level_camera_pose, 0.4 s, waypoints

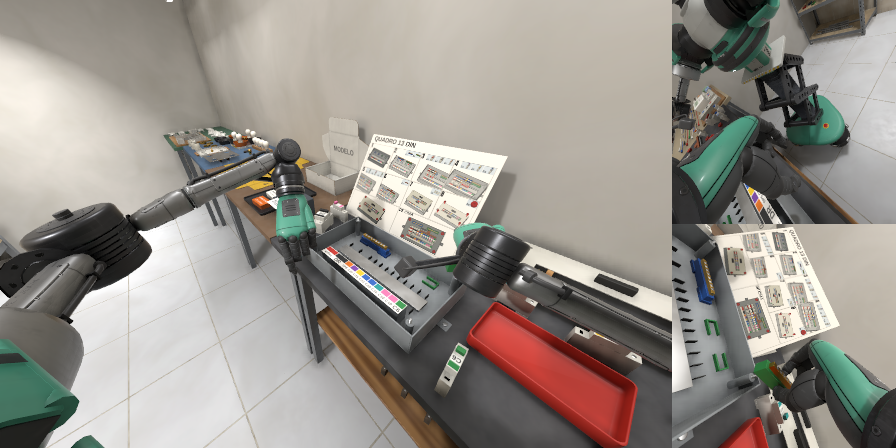R 257 328 330, 45 87 20, 18 -30 94, 5, tips 15 33 124, 16 60 126, 7 45 63, -10 43 56, -21 41 51. L -111 330 373, 0 100 1, -17 -1 99, 34, tips 15 -13 124, 15 -80 126, 6 -43 74, -10 -40 66, -21 -39 60. Base. Head 23 26. Camera 444, -3 55 84, 100 5 0
R564582333545587520518470594005t500500500i500500500m500500500r500500500l500500500 L472583343500600501483499599034t500500500i500500500m500500500r500500500l500500500 B500500500 E500500

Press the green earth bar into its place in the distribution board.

R559582334546587518520470593000t501510497i502491497 L472582343500600501483499598035t500501500r500500499l500500499
